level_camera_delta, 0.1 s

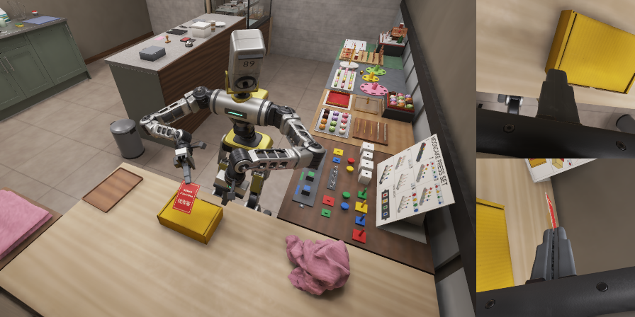R -191 692 598, 22 29 -93, -12 -94 -32, 0. L -48 715 521, -27 96 -4, -91 -24 33, 0. Base. Camera 1780, 0 69 72, 100 0 0

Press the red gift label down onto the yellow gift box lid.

R501500499500500500499 L501500500500500500500 B494501471
